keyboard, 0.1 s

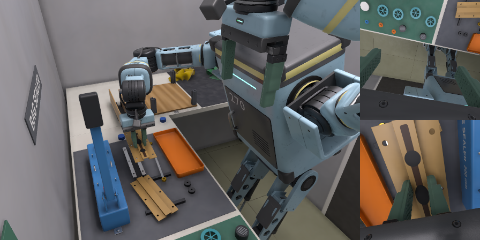R -154 564 759, -1 100 0, -92 -1 -38, 23. L 110 186 415, 0 100 0, -37 0 93, 110. Base. Camera 1529, -1 53 85, 100 1 0

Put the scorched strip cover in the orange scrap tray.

R> d20 f2 w13 x3
